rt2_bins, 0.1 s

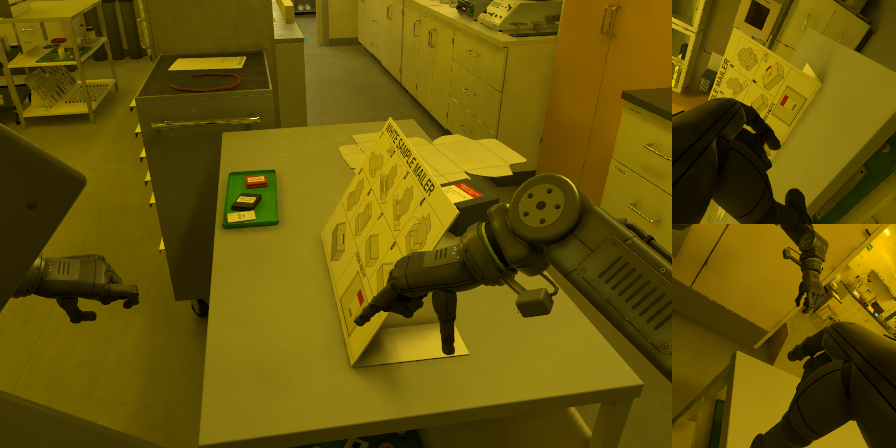R 427 -160 224, -2 22 -97, -12 97 22, 61, tips 13 -11 103, 13 89 104, 5 37 62, -8 34 56, -18 33 50. L 414 243 154, 42 -3 -91, -48 84 -25, 25, tips 13 -14 91, 13 -65 91, 5 -37 62, -8 -34 55, -18 -32 50. Base. Camera -32 -265 621, 81 32 -49, 36 -93 -2

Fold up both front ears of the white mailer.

0 128 128 128 128 128 128 63 128 128 128 128 128 128 128 128 128 128 128 128 128 128 128 128 128 128 128 128 128 177 128 128 128 128 128 128 128 128 128 128 128 128 128 128 128 125 152 119
